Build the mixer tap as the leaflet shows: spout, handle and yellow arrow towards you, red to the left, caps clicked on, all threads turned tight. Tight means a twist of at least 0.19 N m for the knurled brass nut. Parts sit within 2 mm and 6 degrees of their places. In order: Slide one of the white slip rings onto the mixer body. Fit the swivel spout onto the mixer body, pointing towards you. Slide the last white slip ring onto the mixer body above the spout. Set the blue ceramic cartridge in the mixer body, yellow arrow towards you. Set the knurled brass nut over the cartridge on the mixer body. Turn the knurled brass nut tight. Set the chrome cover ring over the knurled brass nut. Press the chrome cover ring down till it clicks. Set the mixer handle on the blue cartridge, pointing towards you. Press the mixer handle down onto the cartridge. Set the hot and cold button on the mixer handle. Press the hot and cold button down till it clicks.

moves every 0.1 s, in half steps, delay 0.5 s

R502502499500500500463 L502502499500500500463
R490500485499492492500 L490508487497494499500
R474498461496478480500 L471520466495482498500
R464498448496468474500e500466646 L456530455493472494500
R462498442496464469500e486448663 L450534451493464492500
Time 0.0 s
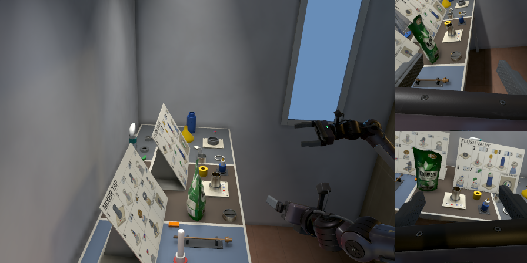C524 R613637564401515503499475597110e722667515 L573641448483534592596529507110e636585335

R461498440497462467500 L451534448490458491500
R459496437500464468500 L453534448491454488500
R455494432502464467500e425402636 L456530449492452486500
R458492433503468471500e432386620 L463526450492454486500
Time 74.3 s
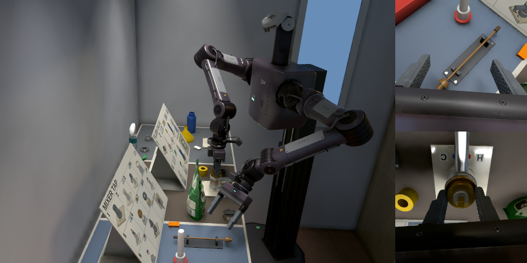C524 R531688567500600500508500400040e517573625 L528687483444570456439500579090e626594484

R503502501499606498500
R503502501497608499500
R501502502498608501500
R501502502500608500500
R501502502500608500500
R501502502500608500500
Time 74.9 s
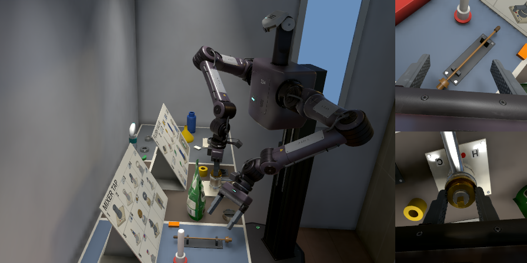C524 R531688567500600500474500404040e514576626 L528687483444570456439500579090e626594484

R501500502500608500500
R501500502500608500500e497514503
R501500502500608500500e500502500
R501500502500608500500e500500500
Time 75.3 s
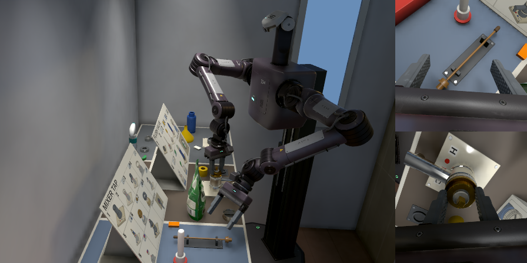C524 R531689567500600500411500455040e510585629 L528687483444570456439500579090e626594484

R501500502500608500500e500502500
R501500502500608500500e503492497
R501500502500608500500
R501500502500608500500e500500500
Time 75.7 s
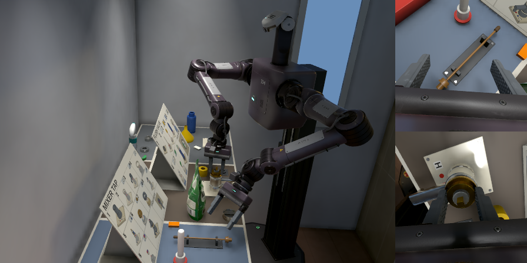C524 R531689567500600500406500535040e509591631 L528687483444571456439500579090e626594484

R501500502500608500500e500494500
R501500502501608502500e501496497
R501500502500608500500e500502500
R501500502500608500500e500498500
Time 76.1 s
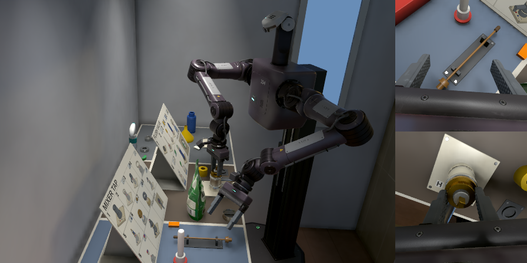C524 R531689567501600500463500593040e509591631 L528687483444570456439500579090e626594484

R503500501500608500500e504494494
R503500501500608500500e500498500
R503500501500608500500e500498500
R501500502500608500500e500502500
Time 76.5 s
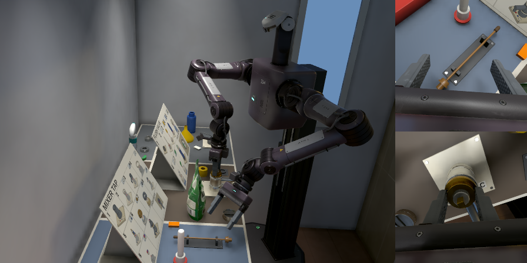C524 R531689567500600500543500590040e508591631 L528687483444570456439500579090e626594484

R501500502500608500500e500498500
R501500502500600500500e500502500
R501500502500562500500
R501500502500522500500
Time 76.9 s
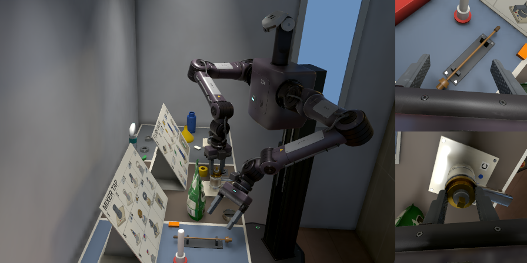C524 R531689567500600500596500529040e509591631 L528687483444570456439500579090e626594484

hold
hold
R501500502500500500513
hold
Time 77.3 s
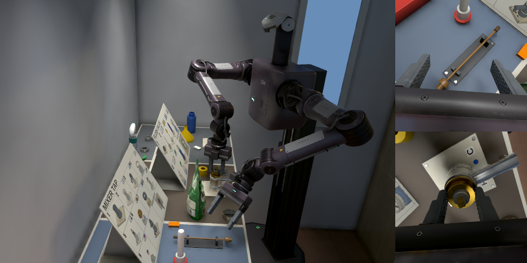C524 R531689567500600500587500451040e509592631 L528687483444570456439500579090e626594484

hold
hold
hold
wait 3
R503500503498496501500
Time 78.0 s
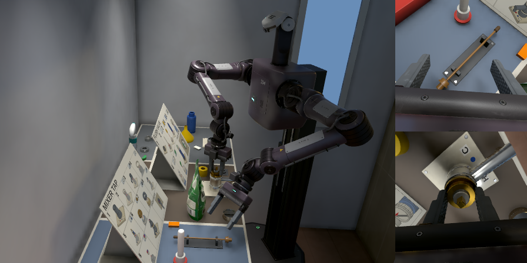C524 R531689567500600500582500443040e508592631 L528687483444570456439500579090e626594484

R503502503498484501500
R501504502500466500500
R501504502500436500500e507474491
R501502502500410500500
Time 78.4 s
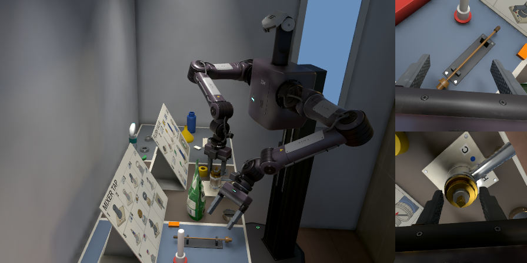C524 R531689567500600500582500443053e508592631 L528687483444570456439500579090e626594484

R501500504500398500500
R503500503500394500500e513464488
R503500501500394500500
R501502502500396500500
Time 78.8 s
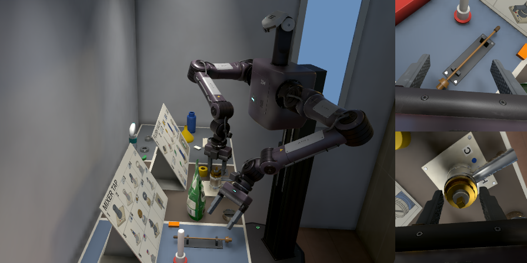C524 R531689567500600500589500455053e509592631 L528687483444570456439500579090e626594484

R501502502500396500500e515464490
R501500502498396501500
R501500504500396500500e510480494
R501502504500396500500e502498499
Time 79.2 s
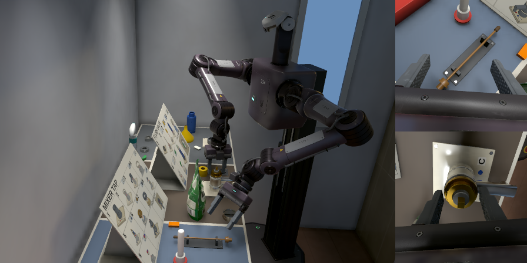C524 R531689567500600500596500527053e511584629 L528687483444571456439500579090e626594484

R501502502500394500500e502496499
R501500502500394500500e500498500
R501500502500396500500e498502501
R503502503500396500500e502498499
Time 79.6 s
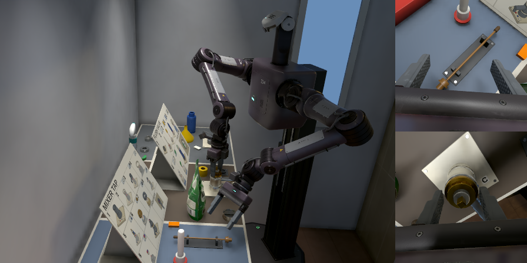C524 R531689567500600500547500588053e514577626 L528687483444570456439500579090e626594484

R503502501498394501500e502498499
R501502502498394501500e497502503
R501500504500396500500e500498500
R501500504500396500500e500498500
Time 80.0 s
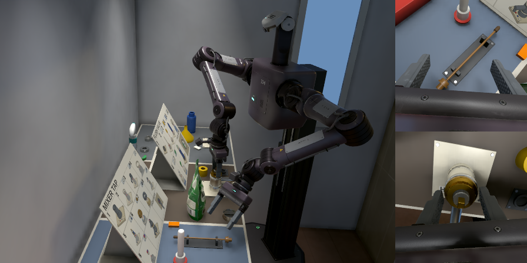C524 R531689567500600500468500595053e515576626 L528687483444570456439500579090e626594484

R501502502500394500500e502496499
R501502502500396500500e505496496
R501500502500396500500e500502500
R501500502500394500500e500500500
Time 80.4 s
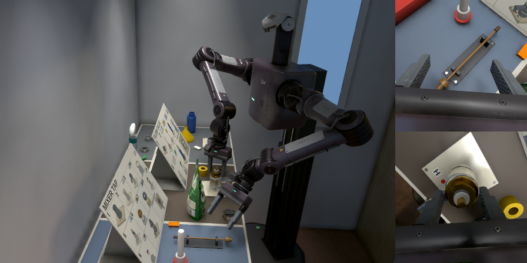C524 R531689567500600500409500542053e515576626 L528687483444570456439500579090e626594484

R501502502500394500500e500498500
R501502504500396500500e498502501
R501502504500396500500
R501502502500402500500
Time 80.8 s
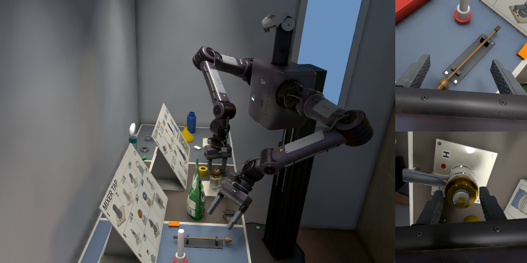C524 R531689567500600500407500464053e515575625 L528687483444570456439500579090e626594484

R503500501500440500500
R501500502500480500500
hold
R501502502500502500483
